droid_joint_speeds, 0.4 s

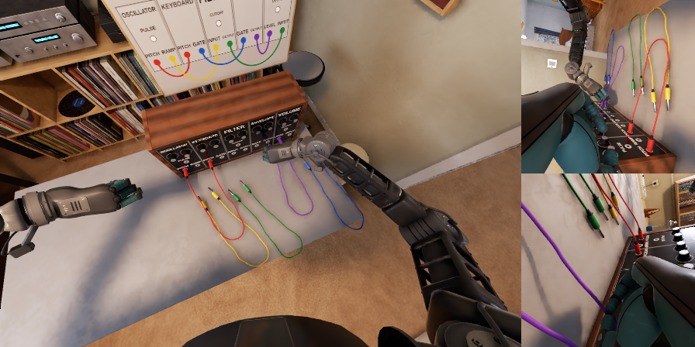R joints 34 40 -49 104 -107 50 99, 545 -76 908, 60 17 -78, -28 96 -1, 0, tips 18 36 107, 19 54 108, 6 43 74, -10 40 66. L joints 85 112 -89 136 128 -45 -107, 381 329 1078, 65 -10 -75, 14 99 -1, 14, tips 17 -27 107, 17 -67 108, 6 -43 75, -10 -40 66. Torso joints 457. Base. Head -5 68. Camera 216 -5 1516, 37 -3 -93, -8 -100 0

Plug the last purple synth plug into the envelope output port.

[0.13, -0.14, -0.01, -0.22, 0.05, 0.06, -0.09, 1.00, 0.004, 0.019, -0.012, 0.005, -0.020, -0.014, 0.000, -0.001, -0.008, 0.000, 0.000, -0.008, 0.00, -0.01, 0.00, -0.01, 0.00, 0.00, 0.00, 0.86, 0.000, 0.000, 0.000, 0.000, 0.000, 0.000, 0.000, 0.000, 0.000, 0.000, 0.000, 0.000, 0.000, 0.000, 0.000, 0.000, 0.00, 0.00]
